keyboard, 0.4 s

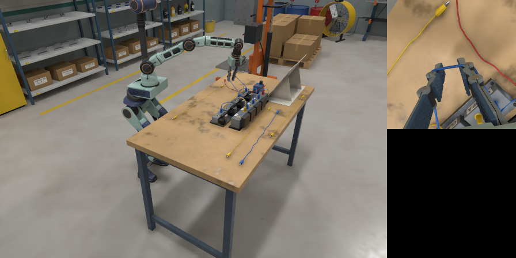R 276 818 2044, -12 98 17, 92 5 38, 28. Base. Camera 944, -1 53 85, 100 2 0

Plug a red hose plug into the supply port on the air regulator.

> d1 s4
